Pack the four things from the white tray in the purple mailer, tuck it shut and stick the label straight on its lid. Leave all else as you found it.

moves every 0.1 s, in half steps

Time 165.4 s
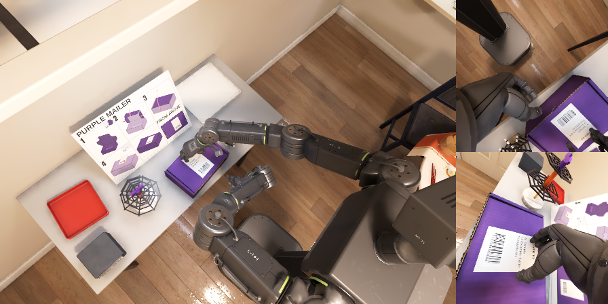C568 R505774345518598508410519461062t512502604i518576606m502576605r489577603l477577591e585703337 L540766319433556549463418543018t512476604i517445605m504445605r490445602l476443591e516687266

R536506535m502515500
R549506546
R555508549m499505500
R555510531m498496501
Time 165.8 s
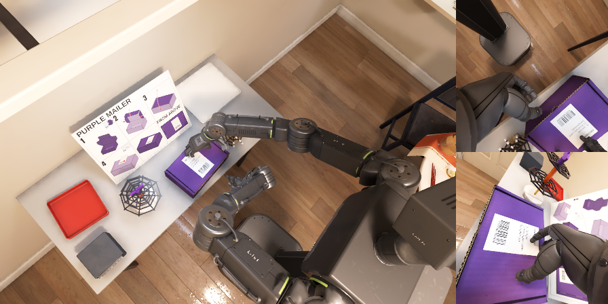C568 R511774352517598508410519461072t512502604i518576606m506596603r489577603l477577591e591703343 L539766319433556549463418543018t512476604i517445605m504445605r490445602l476443591e516687266

R552510504m498489503
R549510480m497484503
R540510465m498480503
R517508456m500478502
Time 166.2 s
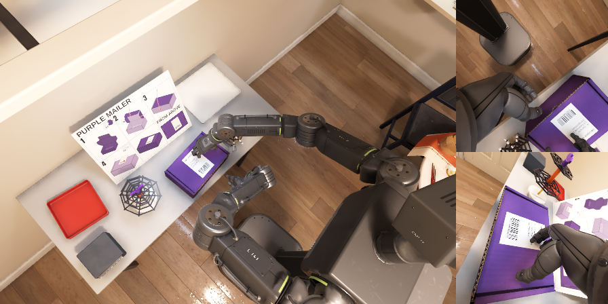C568 R518774349516598508409518462066t512502604i518576606m501584605r489577603l477577591e600705349 L539766319433556549463418543018t512476604i517445605m504445605r490445602l476443591e516687266

R490508448m501482501
R468506444m502488501
R462504443m501497500
R471504452i500506500m501504500
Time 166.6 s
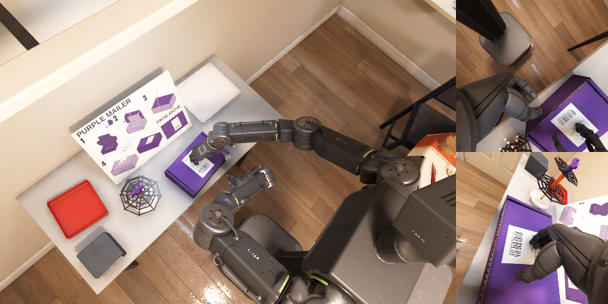C568 R513775341518598508410520462056t512502604i517571606m503570606r489577603l477577591e597706346 L540766319433556549463418543018t512476604i517445605m504445605r490445602l476443591e516687266

R486502464i501508499m500507500
R505496474i501509499m500507500
R519492476i501508499m500506500
R531492474m500505500
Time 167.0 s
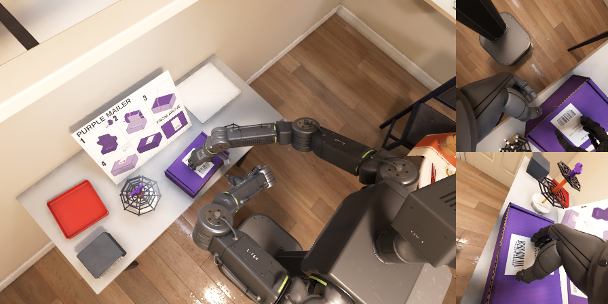C568 R513774337519598508410520462064t512502605i518579605m503577605r489577603l477577591e596707345 L539766319433556549463418543018t512476604i517445605m504445605r490445602l476443591e516687266

R538498470i500499500m500502500e530502522
R531504475i500497501m500499500e523504513
R522510486e511504505
R514510498
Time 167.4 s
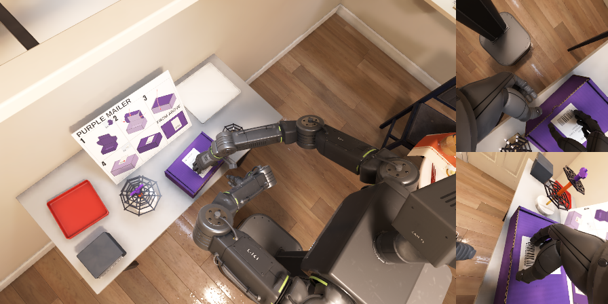C568 R518775333518598508410520462063t512502604i518577606m503577605r489577603l477577591e601707348 L539766319433556549463418543018t512476604i517445605m504445605r490445602l476443591e516687266

R515506508
R525506523
R536506538i499498500
R542506549
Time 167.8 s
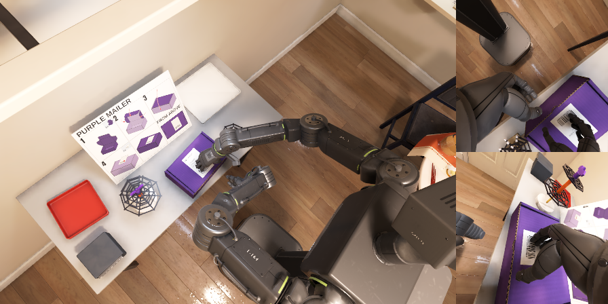C568 R522775337518598508410520461063t512502604i518578606m503578605r489577603l477577591e604707351 L539766319433556549463418543018t512476604i517445605m504445605r490445602l476443591e516687266

R542506549m500498501
R534506536
R523506523i500498500
R513506512
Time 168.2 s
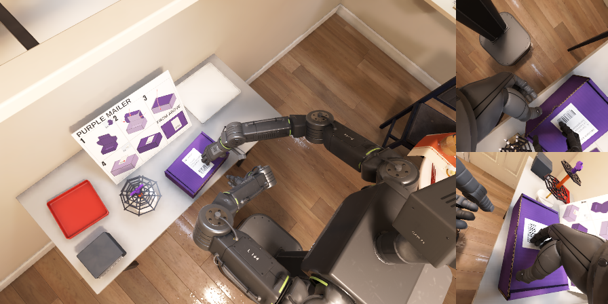C568 R526775343518598508410519461062t512502604i517576605m504577605r489577603l477577591e610707354 L539766319433556549463418543018t512476604i517445605m504445605r490445602l476443591e516687266

hold
Ri500501500
Rm499498501
hold
Rm499497501
R504498502t500494500i500506500m499504501r500506500l500506497 L498498496t500506500i500495500m500494500r500494500l500494500
R504486502t500489499i500509500m499512501r500510500l500507497 L495498493t500512500i500489500m500489500r500489500l501491500
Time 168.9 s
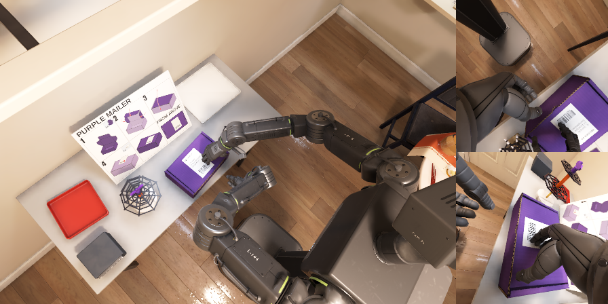C568 R527775344518598508410519461063t512502605i517577606m504577605r489577603l477577591e610707354 L539766319433556549463418543018t512476604i517445605m504445605r490445602l476443591e516687266

R510466503500502500500t500489498i500510499m499515500r500512500l500507497 L490496485t500516500i500484500m500484500r500486500l500484501
R522440503498502504500i500507498m499515499l499506497 L484496478t500516500i500484500m500484500r500486500l500484499
R545424507495500511500t500497499m500504499l499505497 L478492467r500489500
R573422513492500519500m500499500 L471490458
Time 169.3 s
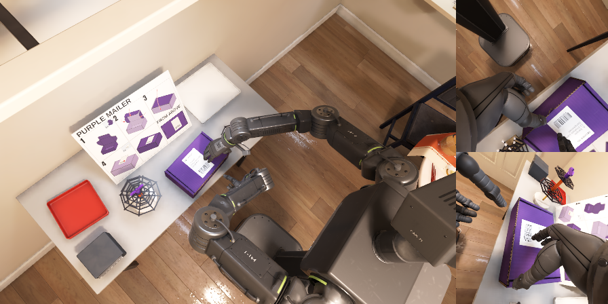C568 R530767345516599507409517462081t512490603i517586605m503593605r489590603l477585588e616704358 L537766316433556549463418543055t512494605i517426605m504426605r490427602l477425592e513686263

R587430516491500523500e618470542 L467490454
R585442516489500523500m501498500 L467492454
R569456512492500517500 L471494458
R545472507493500511500 L474494467
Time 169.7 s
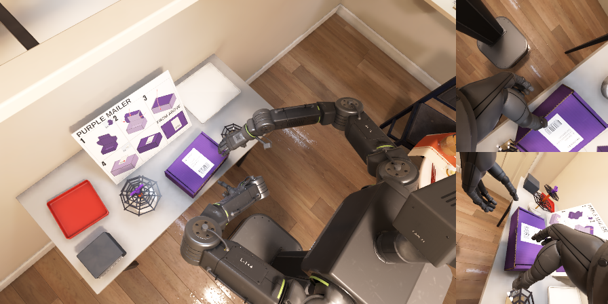C568 R543757348502600502408503461081t512490603i517586605m504590605r489590603l477585587e635699365 L532764309433556549463418543059t512497605i517425605m504424605r490424602l477425592e507683257

R526484503 L481496476
L488496482
L493498489
hold
